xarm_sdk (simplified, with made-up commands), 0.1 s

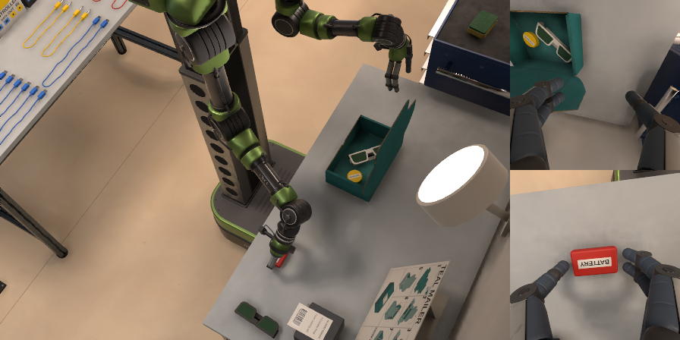R 340 -421 28, -17 0 -99, 1 100 0, 78, tips 0 -47 145, 12 47 147, -12 48 147. L 443 250 230, 23 -21 -95, 7 98 -20, 90, tips 0 54 146, 12 -53 146, -12 -53 147. Base. Camera 821 -953 1832, -34 37 -86, 85 51 -12
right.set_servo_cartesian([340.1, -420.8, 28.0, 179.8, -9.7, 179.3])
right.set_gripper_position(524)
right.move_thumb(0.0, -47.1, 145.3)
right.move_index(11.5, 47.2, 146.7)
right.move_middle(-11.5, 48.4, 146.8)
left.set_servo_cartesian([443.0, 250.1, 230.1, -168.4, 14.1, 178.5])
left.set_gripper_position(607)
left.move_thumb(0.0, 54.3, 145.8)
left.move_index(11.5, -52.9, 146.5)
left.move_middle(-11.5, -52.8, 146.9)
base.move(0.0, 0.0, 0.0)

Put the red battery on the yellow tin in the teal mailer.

right.set_servo_cartesian([339.2, -420.4, 18.4, 179.9, -9.6, 179.3])
right.set_gripper_position(347)
right.move_thumb(0.0, -35.1, 145.3)
right.move_index(11.5, 35.2, 146.7)
right.move_middle(-11.5, 37.4, 146.8)
left.set_servo_cartesian([442.6, 250.2, 230.1, -168.4, 14.1, 178.5])
left.set_gripper_position(611)
left.move_thumb(0.0, 54.6, 145.8)
left.move_index(11.5, -53.3, 146.4)
left.move_middle(-11.5, -53.6, 146.8)
base.move(0.0, -0.1, 0.0)
